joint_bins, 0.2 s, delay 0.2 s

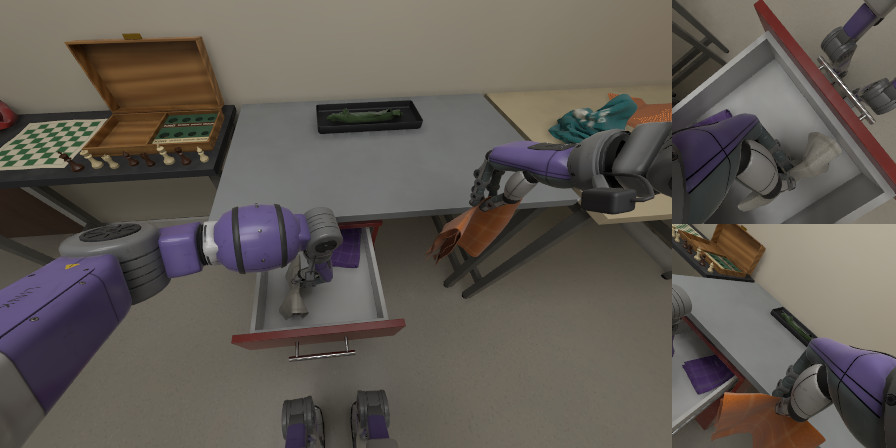R joints 96 97 -68 143 65 -53 41, 401 -273 973, 8 2 -100, 96 26 9, 0, tips 11 36 125, 22 49 125, 5 53 126, -13 47 121. L joints 86 19 -94 93 55 -87 -12, 390 69 697, 0 72 -69, 1 69 72, 0, tips 15 -36 125, 22 -50 125, 4 -51 126, -13 -48 122. Torso joints 393. Base. Head -5 55. Camera 171 -6 1261, 57 -5 -82, -9 -100 0

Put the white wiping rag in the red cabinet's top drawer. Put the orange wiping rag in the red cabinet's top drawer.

128 128 128 128 128 128 128 0 128 128 128 128 128 128 128 128 128 128 128 128 125 120 127 118 126 130 128 0 128 128 128 128 128 128 128 128 128 128 128 128 128 128 128 128 128 128
